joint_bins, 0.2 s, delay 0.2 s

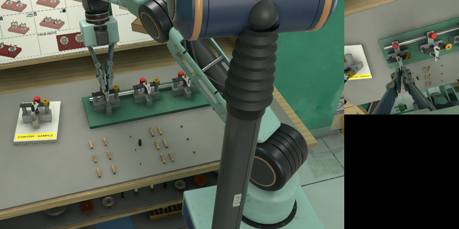R joints -36 50 -20 60 19 86 14, 529 278 133, -25 -2 -97, 7 -100 0, 5. Torso joints 300. Camera -565 379 979, 72 -20 -66, -24 -97 2

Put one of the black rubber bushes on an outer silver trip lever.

128 128 128 129 128 127 128 5 128
